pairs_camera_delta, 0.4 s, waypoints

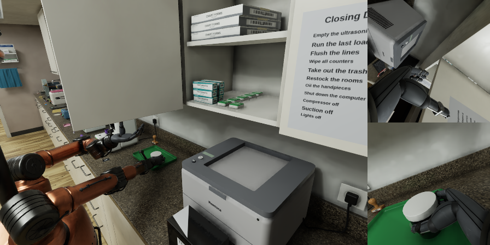R -189 243 1355, -22 4 98, 97 -13 22, 65, tips 12 1 105, 17 78 105, 3 79 105, -11 78 102. L -221 -4 828, 38 -85 -36, -92 -38 -6, 81, tips 13 10 103, 17 -89 104, 4 -90 105, -10 -90 102. Camera 717, -4 -94 -33

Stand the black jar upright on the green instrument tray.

R: position x=+0 y=+0 z=+0 rotation rx=+0.0 ry=+0.0 rz=+0.0 grip=+2 thumb thumb_x=+0 thumb_y=-2 thumb_z=+0 index index_x=+0 index_y=+2 index_z=+0 middle middle_x=+0 middle_y=+2 middle_z=+0 ring ring_x=+0 ring_y=+2 ring_z=+0 | L: position x=+0 y=+0 z=+0 thumb thumb_x=+0 thumb_y=+0 thumb_z=+0 index index_x=+0 index_y=+0 index_z=+1 middle middle_x=+0 middle_y=+0 middle_z=+0 ring ring_x=+0 ring_y=+1 ring_z=+0
